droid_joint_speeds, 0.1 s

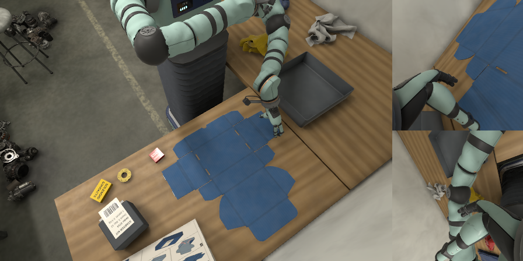R joints 95 33 -76 113 -68 29 -37, 275 192 1233, -37 91 17, 0 18 -98, 81, tips 13 -10 103, 18 89 104, 3 90 105. L joints 57 15 -52 68 51 -90 81, 566 33 908, -10 6 -99, -99 0 10, 81, tips 13 10 103, 18 -89 104, 3 -89 105. Torso joints 339. Base. Camera 790 -398 1710, -41 19 -89, 53 84 -6

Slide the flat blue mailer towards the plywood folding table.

[-0.85, -0.04, 0.39, -0.24, 1.52, -1.77, 1.44, 0.00, 0.000, 0.000, 0.000, 0.000, 0.000, 0.000, 0.000, 0.000, 0.000, 0.01, 0.02, 0.02, 0.06, 0.03, -0.07, 0.03, 0.00, 0.000, 0.000, 0.000, 0.000, 0.000, 0.000, 0.000, 0.000, 0.000, -0.015, 0.000, 0.000, 0.00]
